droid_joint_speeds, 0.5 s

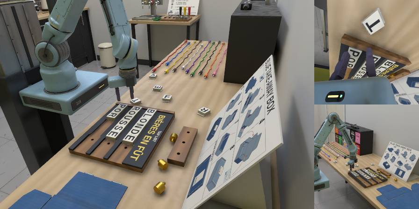R joints -15 32 -26 128 24 30 8, 453 -39 62, 1 0 -100, 79 61 0, 42. Torso joints 512. Base. Camera 868 -736 473, -34 80 -49, 93 38 -4

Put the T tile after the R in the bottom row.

[-0.15, 0.02, 0.15, 0.01, -0.07, -0.08, -0.25, 0.42, 0.001, 0.000, 0.000, 0.000]
